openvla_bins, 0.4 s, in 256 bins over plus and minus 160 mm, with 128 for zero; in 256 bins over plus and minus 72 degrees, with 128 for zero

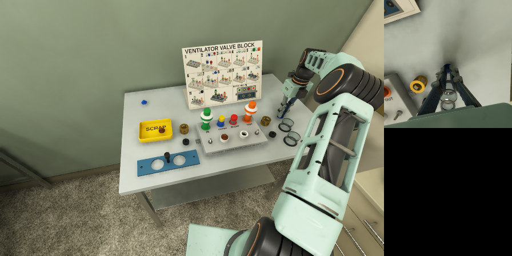R 453 -76 837, 0 66 75, 97 -17 15, 11. Base. Camera 610, 0 -66 -75

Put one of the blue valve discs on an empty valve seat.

125 122 119 128 128 128 13 128 128 128
